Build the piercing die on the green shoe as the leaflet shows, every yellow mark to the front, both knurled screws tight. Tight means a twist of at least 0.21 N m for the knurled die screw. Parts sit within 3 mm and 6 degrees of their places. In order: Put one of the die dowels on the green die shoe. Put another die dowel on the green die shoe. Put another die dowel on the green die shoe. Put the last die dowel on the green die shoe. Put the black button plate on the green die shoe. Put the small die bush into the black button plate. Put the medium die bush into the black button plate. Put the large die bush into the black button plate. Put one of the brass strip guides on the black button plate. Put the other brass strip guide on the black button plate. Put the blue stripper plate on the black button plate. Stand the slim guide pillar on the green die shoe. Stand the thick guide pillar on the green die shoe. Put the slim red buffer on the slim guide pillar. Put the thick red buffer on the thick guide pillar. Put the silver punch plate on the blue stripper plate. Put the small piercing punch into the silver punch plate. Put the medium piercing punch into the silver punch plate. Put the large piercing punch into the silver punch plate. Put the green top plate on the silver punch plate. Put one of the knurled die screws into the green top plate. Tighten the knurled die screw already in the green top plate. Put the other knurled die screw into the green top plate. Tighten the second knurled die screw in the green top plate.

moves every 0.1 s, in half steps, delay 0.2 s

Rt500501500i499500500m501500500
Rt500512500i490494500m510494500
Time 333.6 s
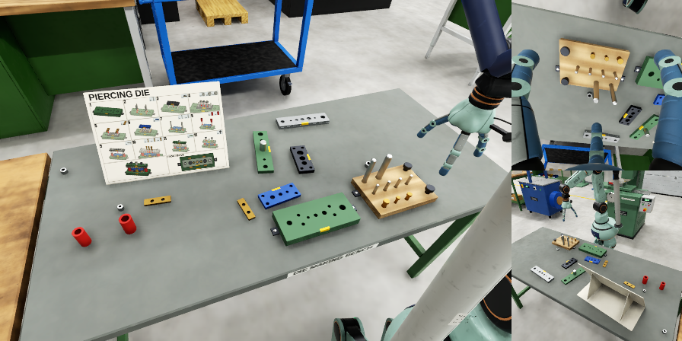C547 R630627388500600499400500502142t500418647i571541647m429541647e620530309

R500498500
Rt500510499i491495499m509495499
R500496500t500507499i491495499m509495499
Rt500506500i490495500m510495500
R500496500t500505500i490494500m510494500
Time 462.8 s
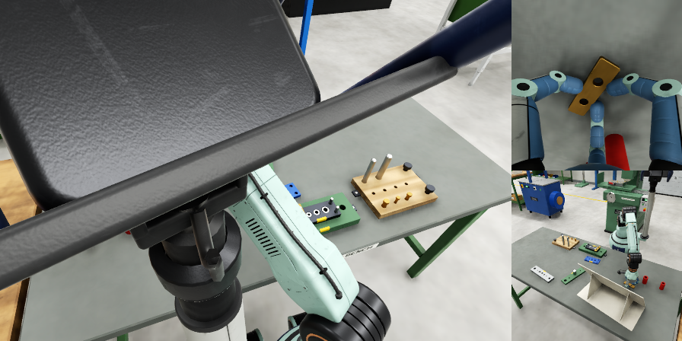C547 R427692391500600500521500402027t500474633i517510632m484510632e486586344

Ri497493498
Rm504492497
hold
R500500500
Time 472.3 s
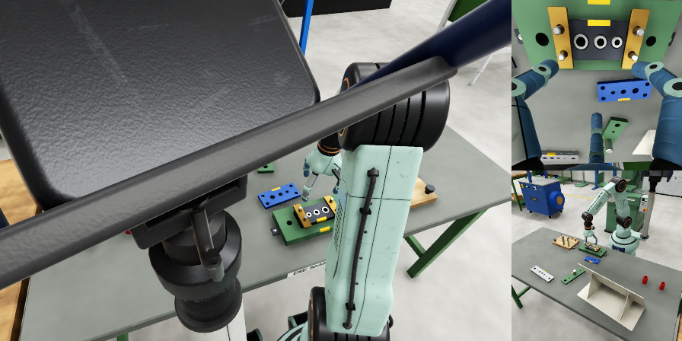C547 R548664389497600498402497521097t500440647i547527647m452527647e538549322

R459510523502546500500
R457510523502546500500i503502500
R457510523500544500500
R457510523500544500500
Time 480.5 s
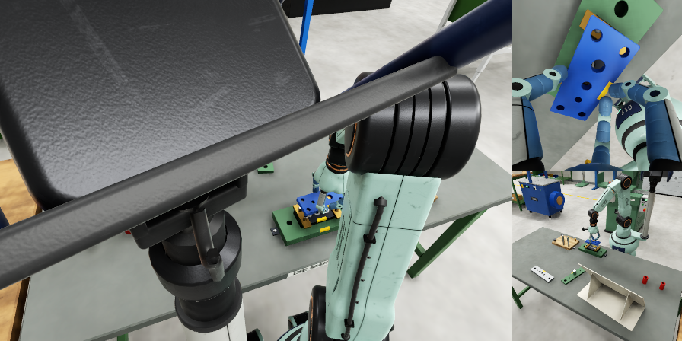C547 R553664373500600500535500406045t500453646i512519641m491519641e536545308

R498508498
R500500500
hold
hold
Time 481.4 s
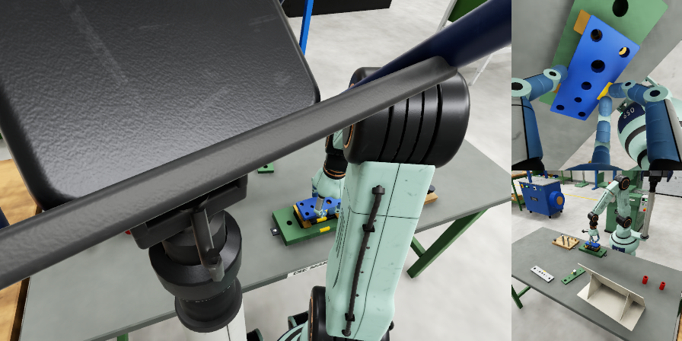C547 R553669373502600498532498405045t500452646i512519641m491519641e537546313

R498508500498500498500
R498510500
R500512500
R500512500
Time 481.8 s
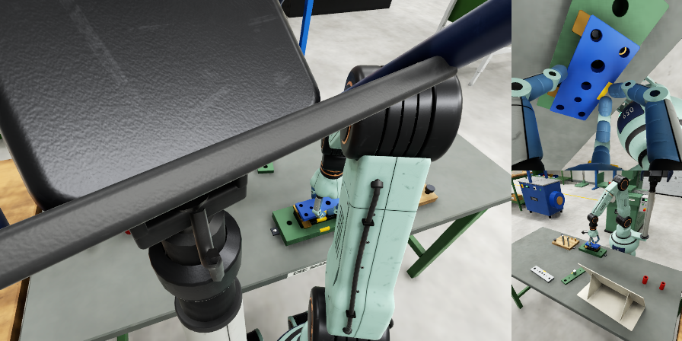C547 R553671373504600495532494405044t500452646i512519641m491519641e537547316

R500512500i497476492m504473489
R500508498
hold
hold
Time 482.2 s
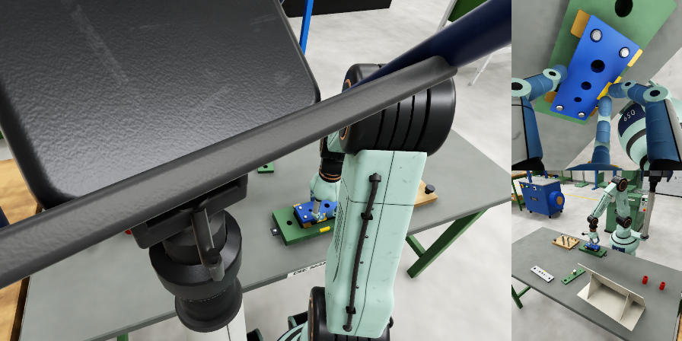C547 R553674374504600495532494405044t500452646i512519641m491519641e538548319

Rm503473490
R500500500t500529494i496483495m504480493
Rt500510499i498495499m502495498
Rt500499500i501501500m499501500
Rt500497499i503502500m497502500
Rt500495500i505502501m495502501
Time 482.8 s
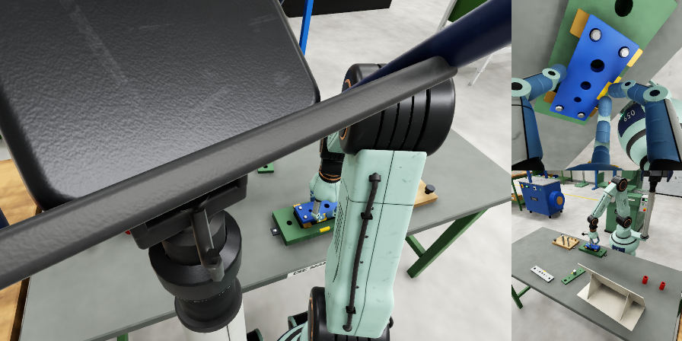C547 R553675373504600495532494405045t500451647i512518641m491519641e538548319

Rt500486500i527510504m471510505
Rt500488500i528508505m469508505
Rt500496500i524506504m473506504
Rt500505500i513501501m486501501
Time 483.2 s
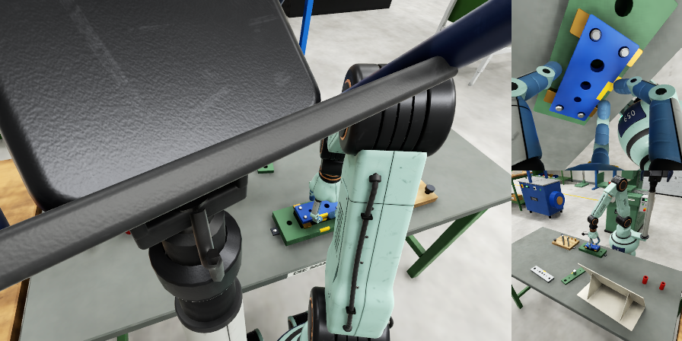C547 R553675373504600496532495405069t500441647i526524644m476524644e538548319

Rt500509500m493500500
Rt500507500i504500500
Ri502500500m498500500
hold
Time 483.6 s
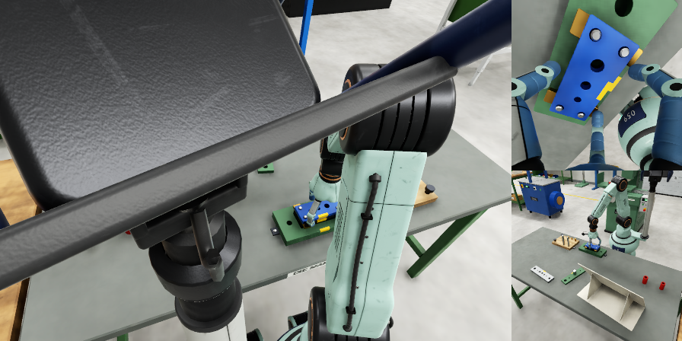C547 R553675373504600496532495405090t500444646i544526646m456527646e538548319

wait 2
R500492500
R500484500
R500472502
R503464504t500506500i495497500m505496500
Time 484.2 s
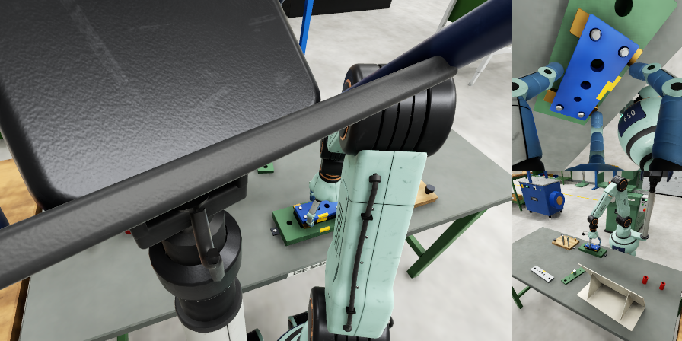C547 R553674373504600496532495405090t500447647i545526647m455527646e538548318

R509460509t500512500i490494500m511493500
R516460514500502500500t500512500i490494500
R524468520t500512500i490494500m510494500
R530474525t500512500i490494500m510494500
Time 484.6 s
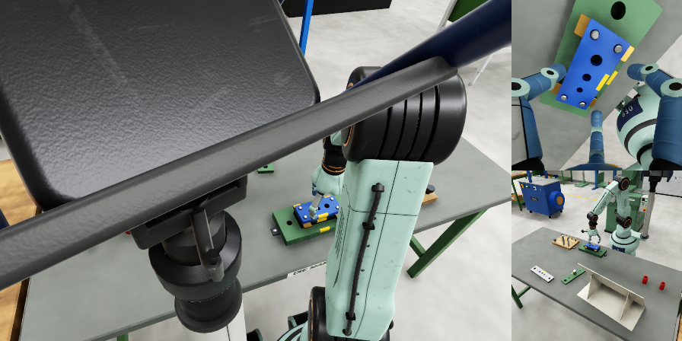C547 R554667374504600496532495405080t500452647i541524647m459524646e537546314

R538480532500502500500t500512500i490494500m510494500
R543480538502502502500t500512500i490494500m510494500
R547480541502502502500i493496500
R547478543t500508498i490494497m509495497
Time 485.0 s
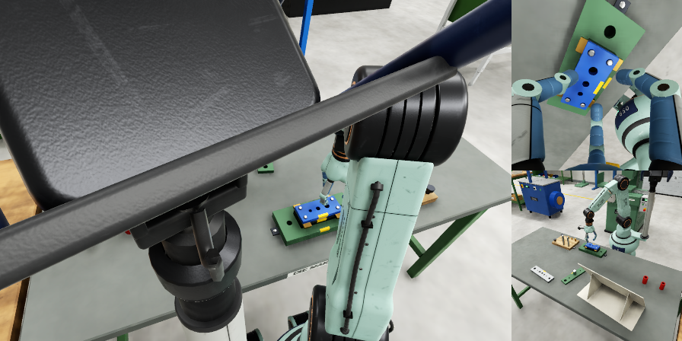C547 R560660380504600496530495405050t500468647i529517647m471516646e538547315

R550478545502502500500t500504500i496498500m503498500
R550478545502502500500t500508497i490494496m509495496
R551478542502502500500t500516493i481489490m519489490
R549478543502502500500t500502499i497498499m503499499
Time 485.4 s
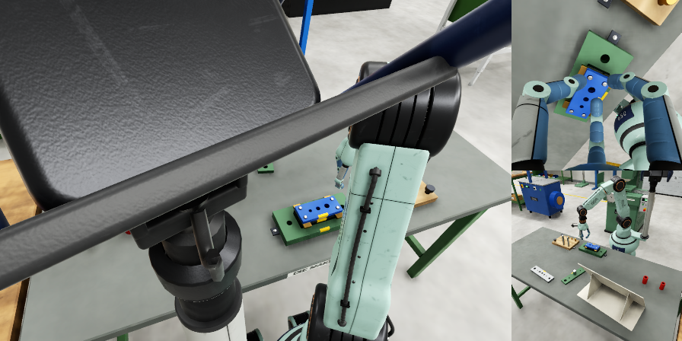C547 R571656389502600497529497404029t500478646i520511645m480511645e542549321

R549478543502502502500t500493503i507504504m494504504
R550478545502502502500
R547480543502504500500
R547480541
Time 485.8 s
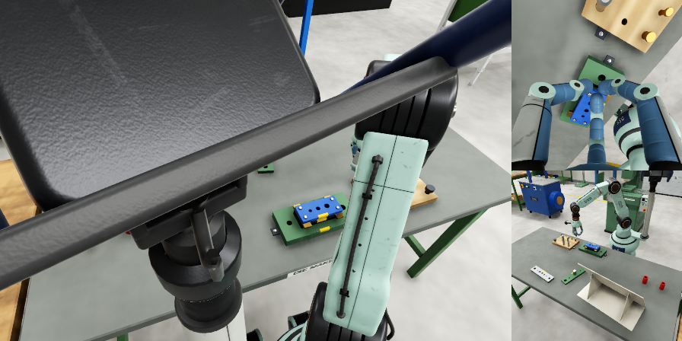C547 R582651399501600498527498404015t500483644i512507643m487508643e547552329

R540482536502502500500
R535486531
R531496527502500502500
R528508524
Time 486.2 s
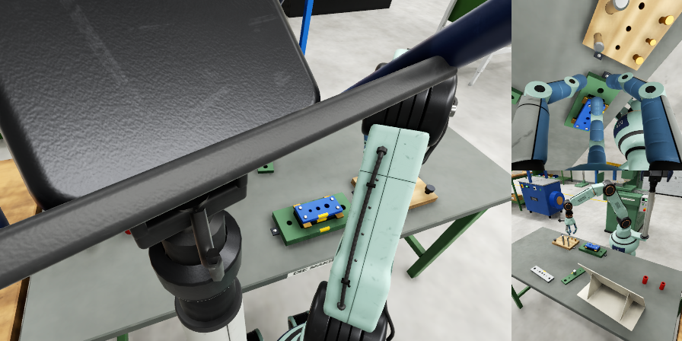C547 R592646408501600499525499403029t500477646i519511646m481511646e552557335

R519522517
R510530511500502500500
R503528504
R500520500
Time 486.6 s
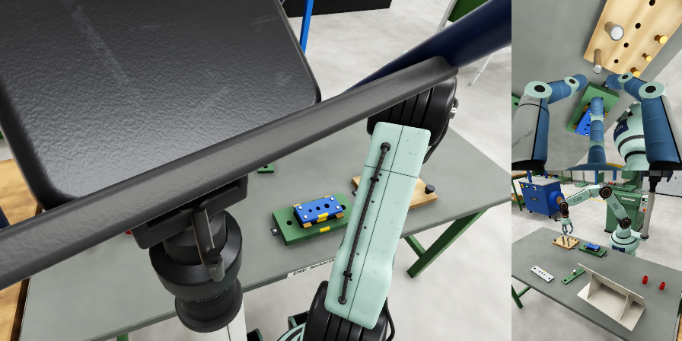C547 R598648413500600500525500403029t500477646i519511646m481511646e557561340

R500510500
hold
hold
hold
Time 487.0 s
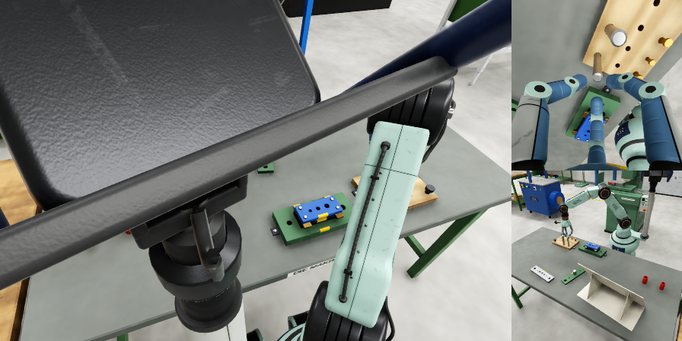C547 R598652413500600500525500403029t500477646i519511646m481511646e558562342

R502510498
R504524497502500500500
R504536497
R502544500t500504500i497498500m503498500
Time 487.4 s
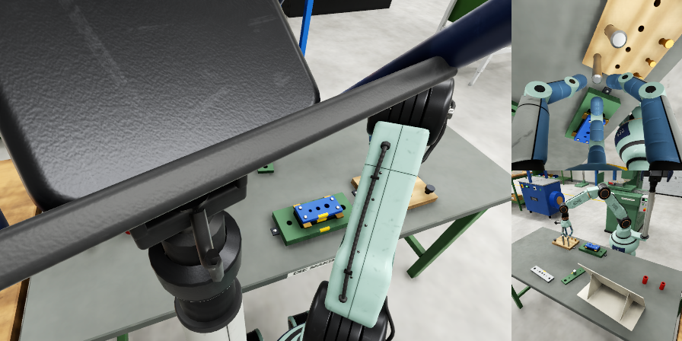C547 R599654413500600500525500403029t500477646i519511646m481511646e558562342

R500540500t500503499i495497498m504497498
R498530500t500503500i497499500m502499500
R500514500t500504499i494497498m505497498
R500504500t500499501i501501501m498501501
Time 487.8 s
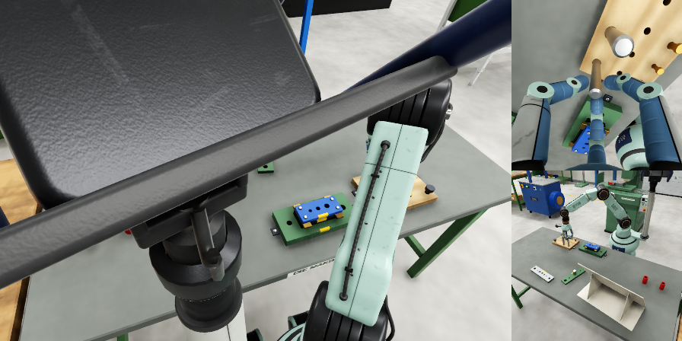C547 R599662413500600501525501403022t500480646i516509646m484509645e559564344

Rt500504498i494496497m506497497
Rt500503501i498499502m501499502
Ri498499501
Rt500500501i501501502m501500502
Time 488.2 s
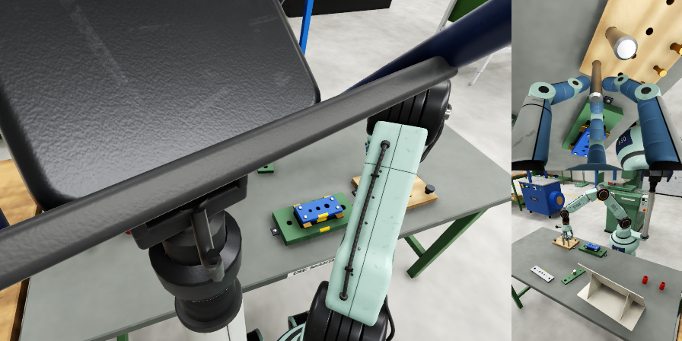C547 R599664413500600501525501403016t500483645i513508645m486508645e559564345

Rt500497500i503501500m504498500
Rm505497500
Rm505497500
Rm505497500
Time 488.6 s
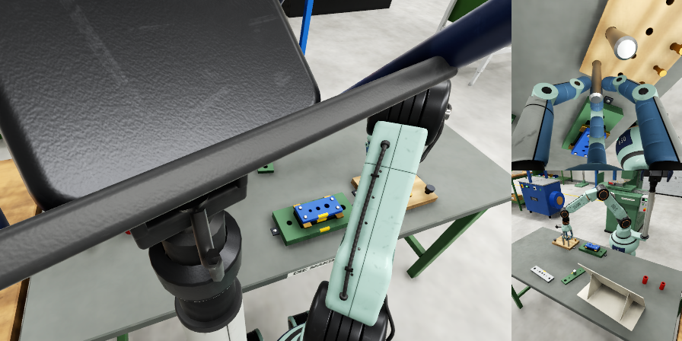C547 R599664413500600501525501403015t500483647i513508647m487507647e559564345

Rm505497499
hold
Rt500506498i493496497m507496496
Rt500509496i488494494m510494493
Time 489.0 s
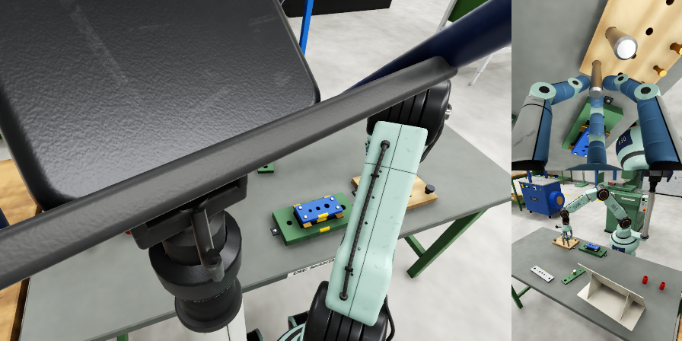C547 R599664413500600501525501403013t500481647i515509647m493504647e559564345

Rt500507497i491495496m507496495
Rt500507497i493494496
Ri493494496m506497496
Rt500507497i491493495m508496495
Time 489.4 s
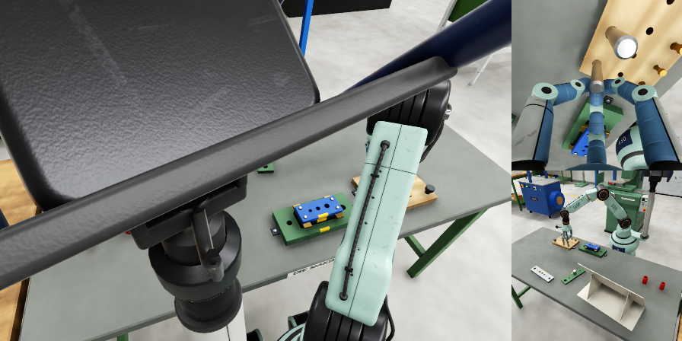C547 R599664413500600501525501403002t500486645i510507644m499500643e559564345

Rt500508496i489492493m510495493
Rt500510495i488491492m511495492
Ri488491492m511495492
Rt500505497i494494495m504499496
Rt500497500i504500500m491506501
Rt500491502i511504503m483512504
Rt500490503i512504503m483511505
Rt500491503i511504503
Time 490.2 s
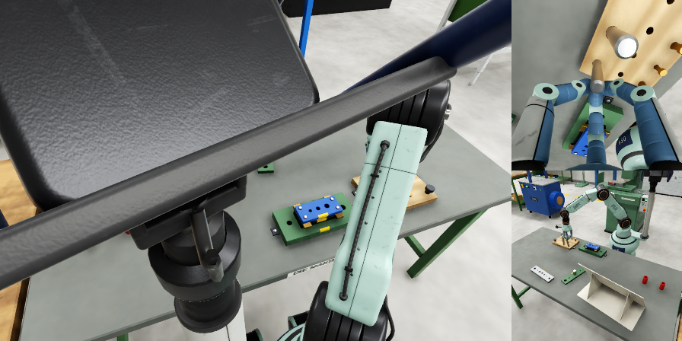C547 R599664413500600501525501403001t500487644i508507643m498500642e559564345

Rt500497501i505502501
hold
Rm499501500
hold
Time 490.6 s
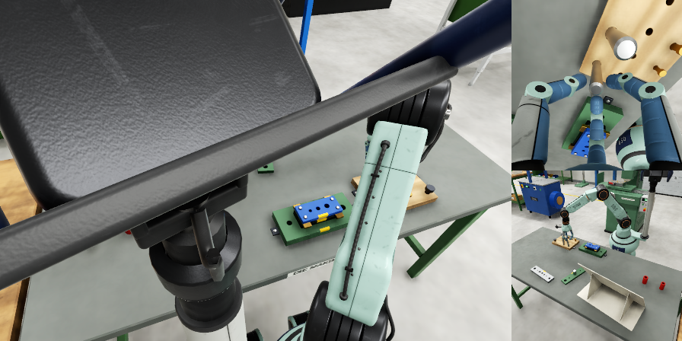C547 R599664413500600501525501403029t500477647i520511647m482511647e559564345

Ri499500500
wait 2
R509500507
R514500514t500506500i496497500m504497500
R512502510
Rt500506500i496497500m504497500
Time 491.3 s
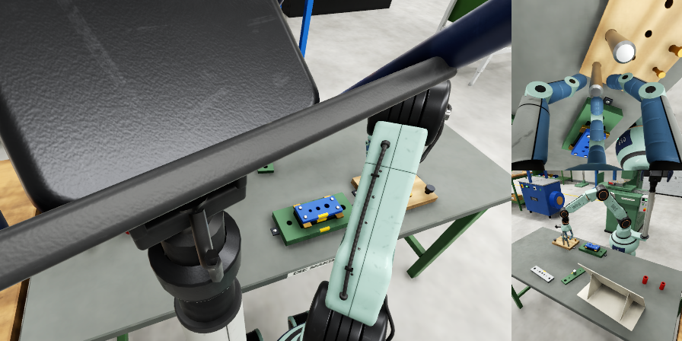C547 R600663414500600501525501403029t500477647i519511647m481511647e559565345

Rt500502499i498499499m502499499
Rt500506498i493496497m507496497
Rt500502500i498499500m502499500
Rt500505498i495497498m505497498
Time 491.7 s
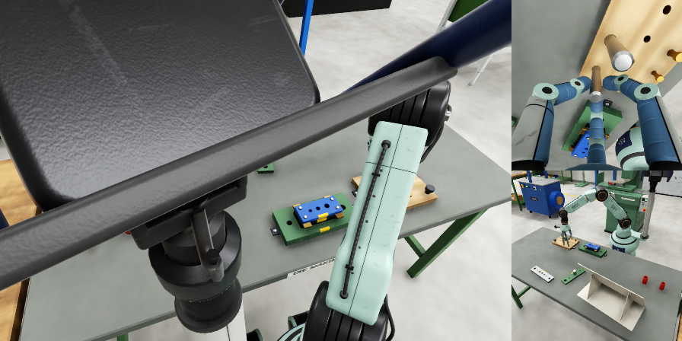C547 R601664415500600501525501403018t500484647i515508646m485508646e560566346

Rt500509495i489494494m511494494
R498500500t500511494i486492492m514492492
R496500499t500508496i489494494m511494494
R493498493t500507497i491495495
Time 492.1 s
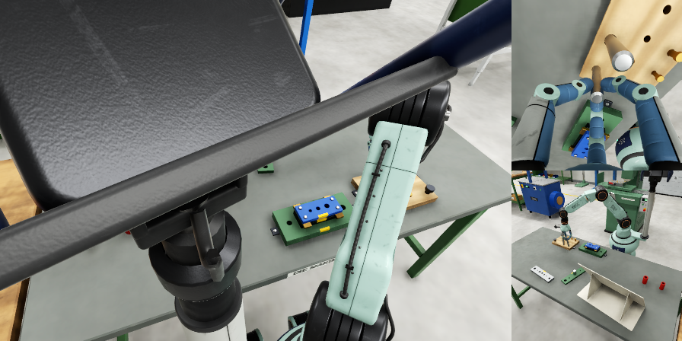C547 R601664415500600501525501403011t500487645i512507645m488507645e560566346

R491498491498500498500m509495495
R491500491
Rt500506497i492495496
Ri492496496m508495495
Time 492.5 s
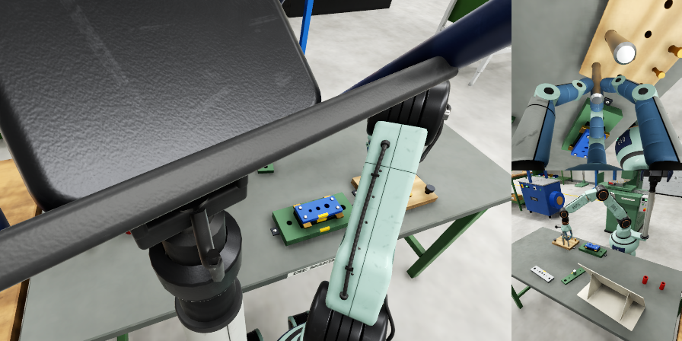C547 R599664414501600500525500403011t500487646i512507645m488507645e559565345

Ri493496496
Rt500510495i488493493m513492492
Rt500512494i485492491m516491490
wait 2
R500488498i485491491
R500476498
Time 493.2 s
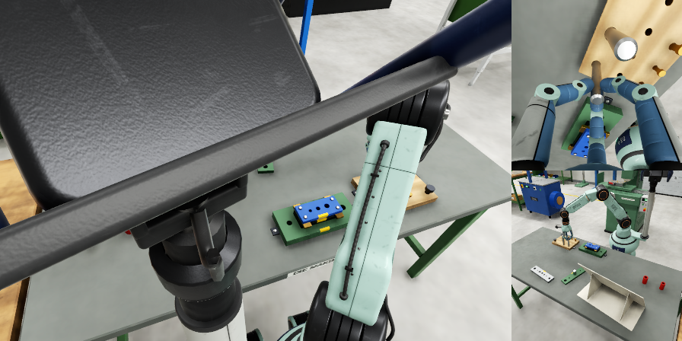C547 R599664413501600500525500403010t500487645i511507645m488507645e559565345

R500468500
R498464500
R489454494
R477448485500498500500
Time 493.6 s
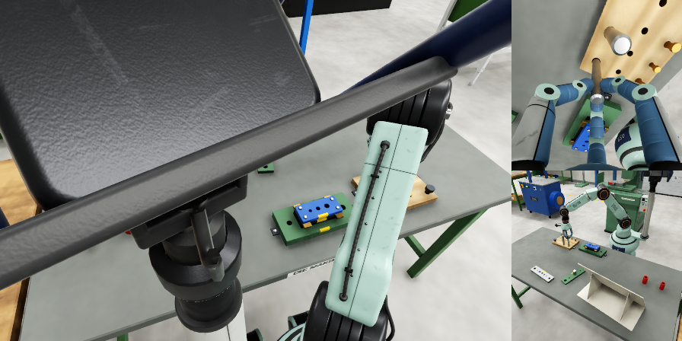C547 R599659413501600500525500403010t500487645i511507645m488507645e558563344

R459458472
R441474461500496500500
R421480450500494502500
R407482440
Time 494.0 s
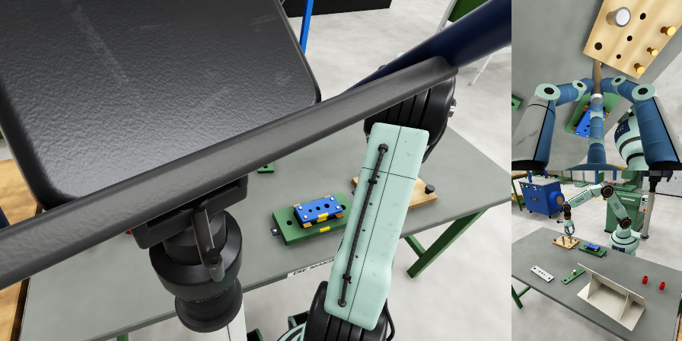C547 R592650409501600500526500403010t500487645i511507645m488507645e554558338

R400484435498496500500
R400484435498494500500
R400484435498494502500
R400484435498494502500
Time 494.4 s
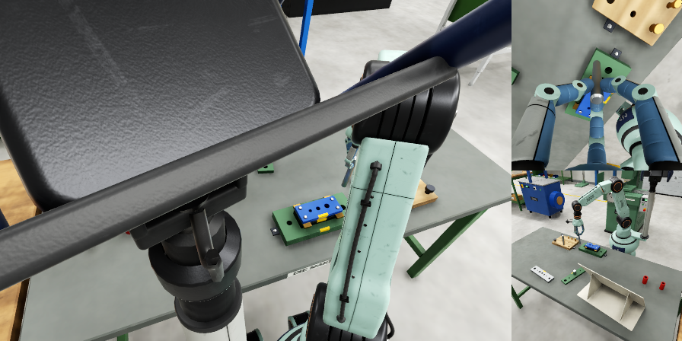C547 R572646396501600500530500404010t500487645i511507645m488507645e543550324

R400484435498494502500
R403484437498494502500
R407486440498494502500
R414494445
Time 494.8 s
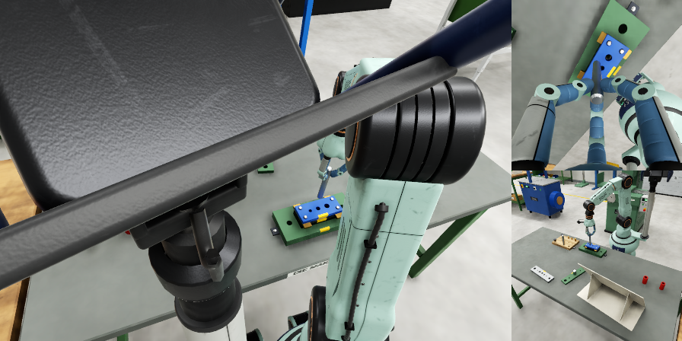C547 R550643382501600500534500406010t500487645i512507645m488507645e536545306

R430518455498496502500i484492490
R446540466
R469548481
R487542494
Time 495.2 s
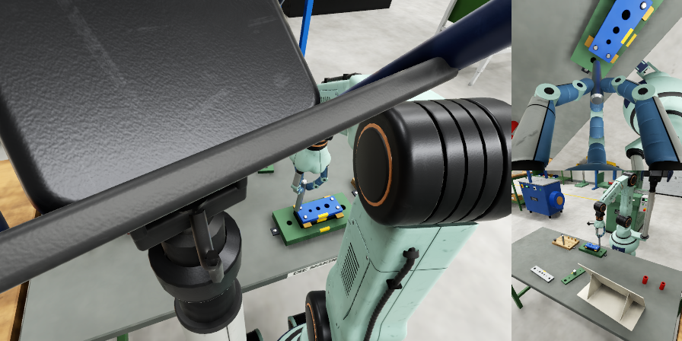C547 R534645371501600500537500407010t500487645i511507645m488507645e536543293

R496524499500500502500
hold
Rm516490489
hold
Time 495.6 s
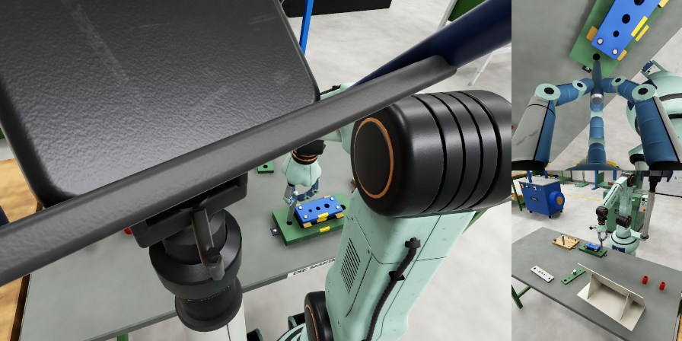C547 R531652369500600500537500407010t500487645i511507645m488507645e536543296

R500500502
R500506502502500500500
R500514502504500497500
R500518500505500495500
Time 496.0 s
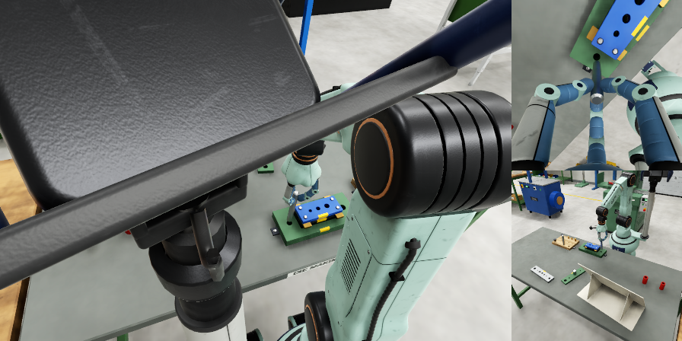C547 R531652369500600500537500407010t500487645i511507645m488506645e536543296

R500518500
R500520500504500497500
R500520502
R500520500
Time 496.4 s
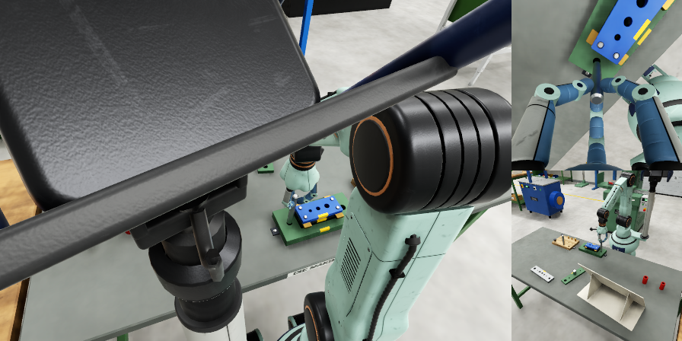C547 R531657369502600503537502407010t500487645i511507645m488506645e536543297

R500520500
R500522500
R500522500
R500512500
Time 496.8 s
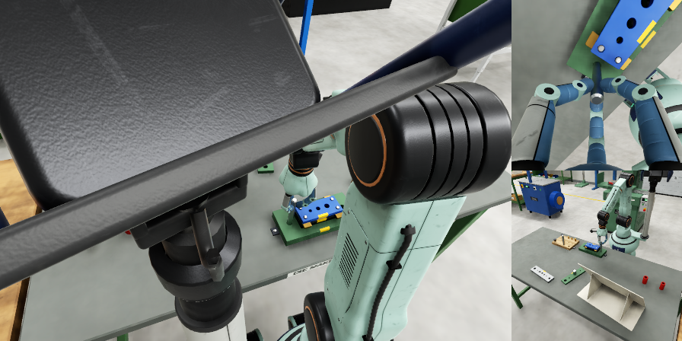C547 R531661370503600504537503407010t500487645i511507645m488506645e536544300

hold
hold
R500500500t500506497i492496496m509495495
Rt500499500i499500500m501500500
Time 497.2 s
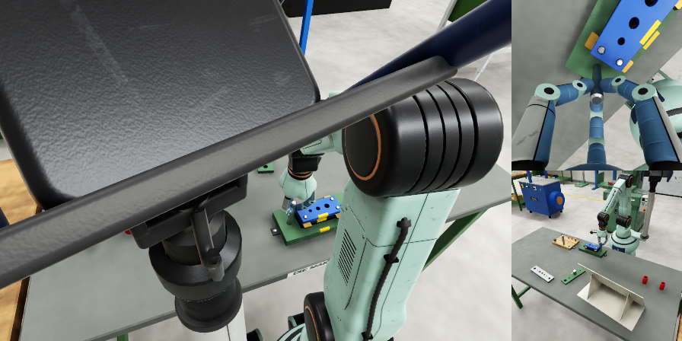C547 R531664370503600504537503407010t500487645i511507645m488506645e536544302

Rt500498500i502501500m498501500
Rt500496500i503502500m497502500
Ri503502500m497502500
hold
Rt500497500i503501500m498501500
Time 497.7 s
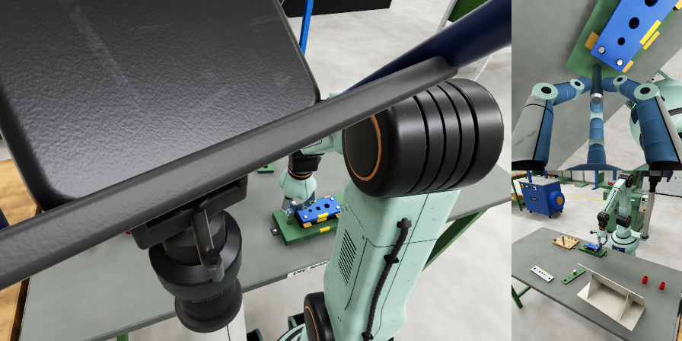C547 R531664370503600504537503407016t500484646i514508645m486508645e536544302

Rt500497501i503501501m498501501
Rt500497501i503501501m498502501
Ri502501501
R500490500
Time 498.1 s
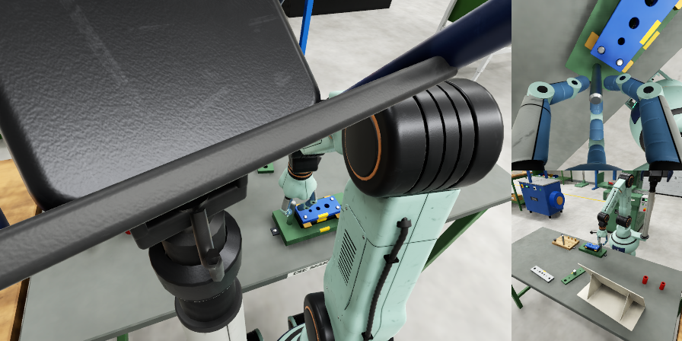C547 R531664370503600504537503407023t500480646i517509646m483509646e536544302

R500470500t500499500
R502450500m499500500
R504436501
R518440509t500497500i503502500m497502500
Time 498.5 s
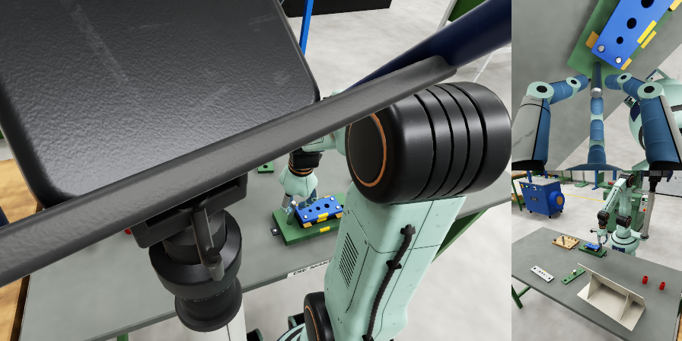C547 R531659370503600504537503407026t500479646i518510646m482511646e536544300

R538452522
R561470537
R583486549498500500500t500499500
R596494557
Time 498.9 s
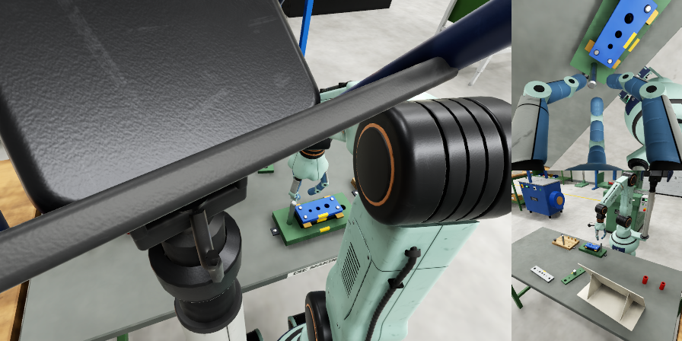C547 R537647373503600504537503407031t500476646i520511646m480512646e536543294

R605496562498500498500
R610496565
R610496563
R610496563500500500500
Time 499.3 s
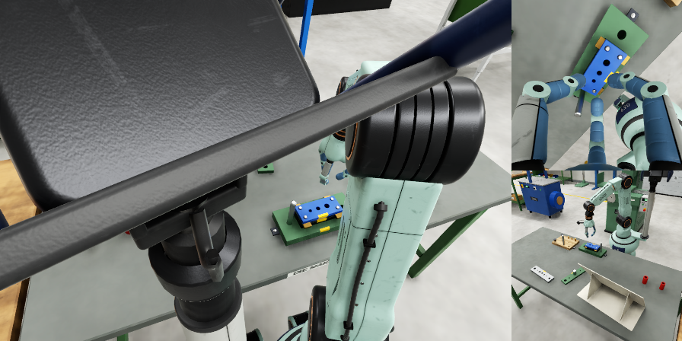C547 R558646385501600502537502407032t500476646i521512646m479512646e536545306

R608498564
R608498564500500498500
R608496564498498498500
R605496562
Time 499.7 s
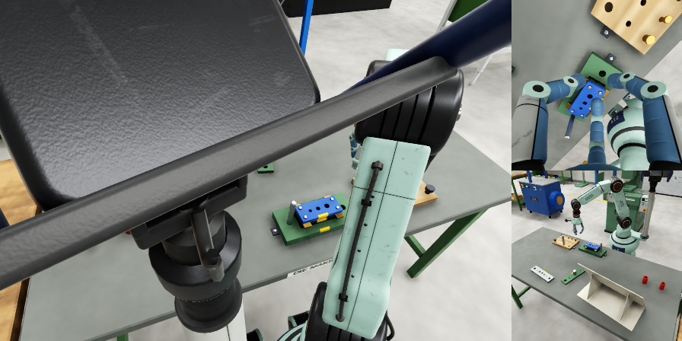C547 R579645397500600502537501407032t500476646i521512646m479512646e544550323

R603498560500500500500
R590506552
R571520541
R545532527
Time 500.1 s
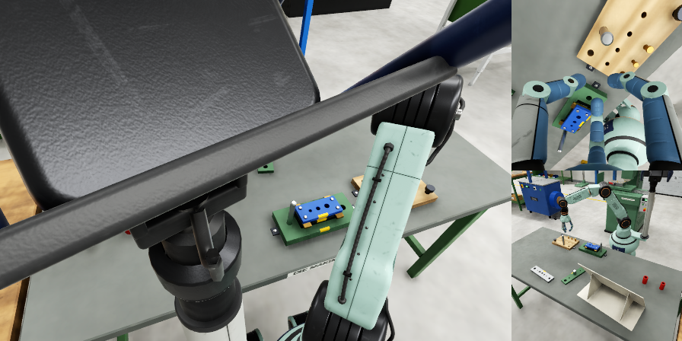C547 R605644412500600500538500407032t500476646i521512646m479512646e558560339

R521542515
R507536505
R502518500
hold
